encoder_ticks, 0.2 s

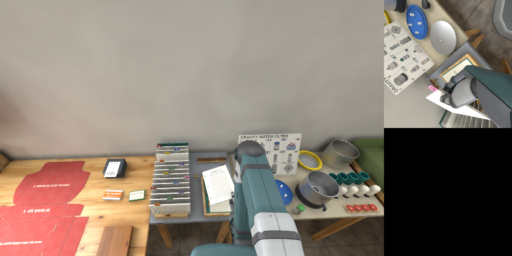R joints -7 83 137 -102 172, 425 36 184, 97 21 15, 17 -10 -98, 2, tips 14 37 124, 21 53 125, 4 56 125. Torso joints 872. Base. Camera 21 186 1028, 71 11 -70, 15 -99 0
1967,2990,3605,892,3999,2,14,37,124,21,53,125,4,56,125,872,0,0,2048

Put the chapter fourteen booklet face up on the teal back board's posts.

1978,2959,3603,954,4003,0,16,48,121,21,48,123,4,52,123,872,0,0,2048
